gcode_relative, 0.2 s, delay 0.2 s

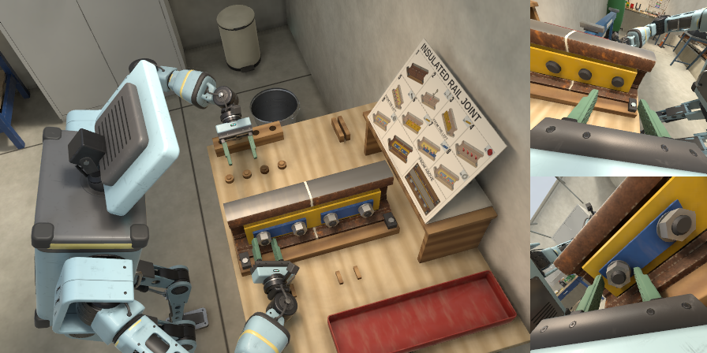R 457 -75 100, -1 100 0, 87 1 -50, 53. L 453 192 189, 3 -91 -42, -100 -3 0, 70. Base. Camera 458 -764 1316, 4 61 -79, 97 -21 -12

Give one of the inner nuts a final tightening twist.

T1 G91 G1 X20.8 Y-23.1 Z13.1 A-0.2 B-6.4 C-0.2 S52.6
